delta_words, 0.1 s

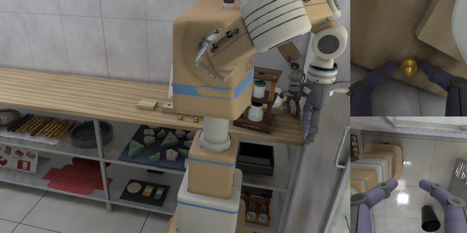R 328 417 649, 0 100 0, -22 0 -98, 33, tips 0 -25 146, 0 24 147. L 646 822 1490, 11 99 3, -27 0 96, 37, tips 0 27 146, 0 -26 147. Base. Camera 838, 0 49 87, 100 0 0

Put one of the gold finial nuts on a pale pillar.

R right 0 open 1t500499500i500500500 L right 0 tipaway 0 close 1t500498500i500502500 B500500500
